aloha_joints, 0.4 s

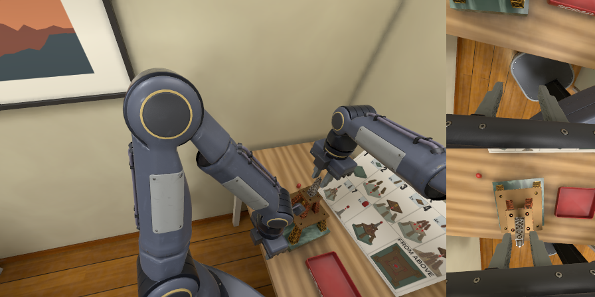R joints -27 46 7 70 -23 77 74, 511 19 298, 0 0 -100, -55 -84 0, 26. L joints -28 24 4 133 -31 37 24, 286 75 180, 1 -3 -100, -57 -82 2, 52. Torso joints 585. Base. Camera 39 47 801, 58 41 -71, 58 -82 0
[-0.492, 0.415, 0.070, 2.322, -0.536, 0.638, 0.426, 0.48, -0.471, 0.806, 0.128, 1.216, -0.397, 1.342, 1.284, 0.24, 0.585, 0.000, 0.000, 0.000]

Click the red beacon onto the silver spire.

[-0.254, 0.480, 0.061, 2.124, -0.543, 0.606, 0.093, 0.33, -0.414, 0.651, 0.120, 1.310, -0.384, 1.380, 1.207, 0.24, 0.585, 0.000, 0.000, 0.000]
